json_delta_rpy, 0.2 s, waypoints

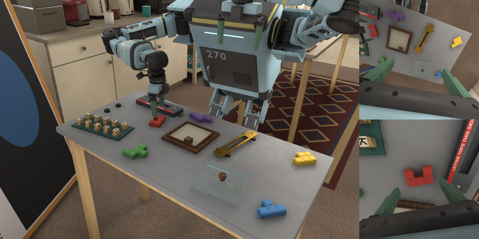R 385 -179 73, 0 0 -100, -95 -30 0, 90. L 392 149 398, 0 -1 -100, 0 100 -1, 110. Base. Camera 1265 483 629, -74 -47 -49, -54 84 0

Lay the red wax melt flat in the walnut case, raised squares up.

{"right": {"position": {"x": -0.2, "y": -5.0, "z": -5.0}, "rotation": {"roll": -0.1, "pitch": 0.1, "yaw": -0.4}}, "left": {"position": {"x": 0.2, "y": 0.4, "z": -0.1}, "rotation": {"roll": 0.4, "pitch": -0.2, "yaw": 0.1}}, "base": {"forward": -0.3, "left": -0.2, "turn_left": 0.0}}
